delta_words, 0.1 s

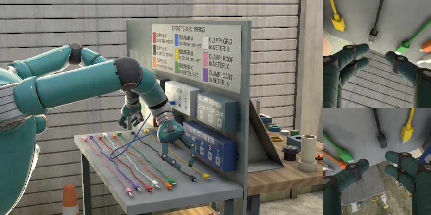R 65 456 1395, 34 74 -58, 94 -27 21, 23, tips 0 -21 145, 12 20 147, -12 19 146. L -145 454 1955, -13 74 66, -84 26 -47, 23, tips 0 21 146, 12 -19 147, -12 -19 146. Base. Camera 510, 0 19 98, 100 1 0

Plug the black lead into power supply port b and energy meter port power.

R right 13 down 8 away 7 tipaway 0 open 1t500500500i500500500m500499500 L right 14 down 7 away 7 tipaway 0 close 1t500500500i500500500m500500500 B500500500
